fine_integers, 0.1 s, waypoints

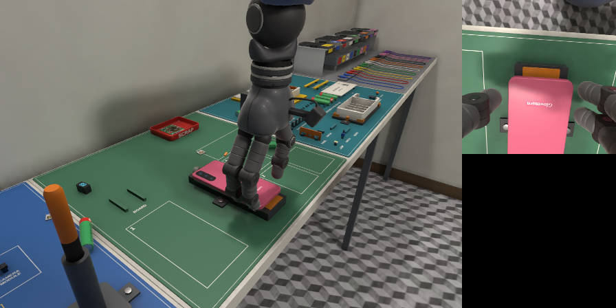R 615 -9 50, 1 0 -100, -45 89 0, 80, tips 0 -52 177, 15 50 178, -15 50 178. Base. Camera 246 230 349, 79 -38 -49, -43 -90 1
61479,-880,5023,-7310,30441,-33,7975,0,-5180,17662,1517,5047,17805,-1517,5042,17801,0,0,0

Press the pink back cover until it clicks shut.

66425,-2122,5023,-7286,30527,-110,8001,0,-5209,17663,1517,5023,17787,-1517,5016,17769,-31,52,-5
